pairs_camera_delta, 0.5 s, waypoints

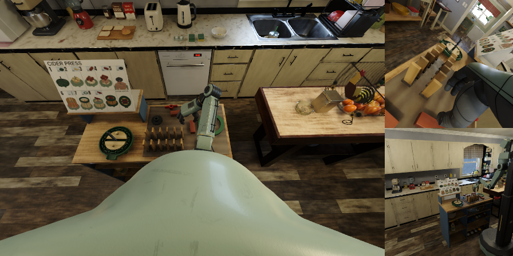R -22 -46 907, -1 48 88, -100 5 -4, 52, tips 19 20 149, 31 91 150, 8 91 149, -13 49 80. Base. Camera 1743, 0 -50 -87

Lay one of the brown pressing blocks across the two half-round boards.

position x=+26 y=+34 z=+72 rotation rx=-1.5 ry=-0.6 rz=-2.0 grip=+1 thumb thumb_x=+0 thumb_y=+0 thumb_z=+0 index index_x=+0 index_y=-1 index_z=+0 middle middle_x=+0 middle_y=-1 middle_z=+0 ring ring_x=+0 ring_y=+0 ring_z=+0 | base forward=+0 left=+0 turn_left=+0.0
